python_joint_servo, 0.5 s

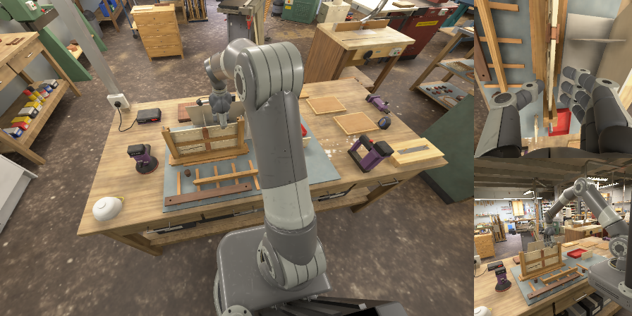R joints -8 32 0 86 -19 65 -9, 687 88 250, 11 0 -99, 99 2 11, 31, tips 0 -28 176, 30 26 179, 0 26 178, -30 26 179. Torso joints 866. Base. Head -11 53. Camera 12 143 846, 59 -11 -80, -19 -98 0
arm.servo_j([-0.143, 0.561, 0.005, 1.507, -0.329, 1.132, -0.165])
arm.gripper.move(0.031)
arm.move_thumb(0.000, -0.028, 0.176)
arm.move_index(0.030, 0.026, 0.179)
arm.move_middle(0.000, 0.026, 0.178)
arm.move_ring(-0.030, 0.026, 0.179)
torso.move(0.866)
base.move(0.000, 0.000, 0.000)
head.move(-0.190, 0.930)

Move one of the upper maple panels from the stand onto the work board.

arm.servo_j([-0.141, 0.604, 0.008, 1.551, -0.300, 1.025, -0.127])
arm.move_middle(0.000, 0.026, 0.179)
